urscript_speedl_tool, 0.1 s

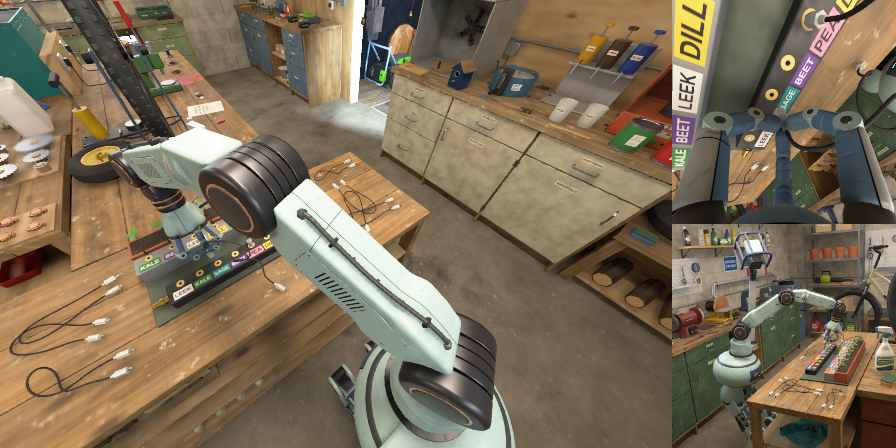R -345 518 319, 19 95 -23, 55 -30 -78, 8, tips 0 -12 132, 11 5 132, -10 5 132. Base. Camera 1509, 0 78 63, 100 0 0

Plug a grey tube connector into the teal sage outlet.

speedl(in_tool([0.000, 0.000, 0.000, 0.00, 0.00, 0.00]), a=5)
rq_move(255)
set_thumb([0.000, 0.000, 0.000])
set_index([0.000, 0.000, 0.000])
set_middle([0.000, 0.000, 0.000])
set_base([0.000, 0.000, 0.00])
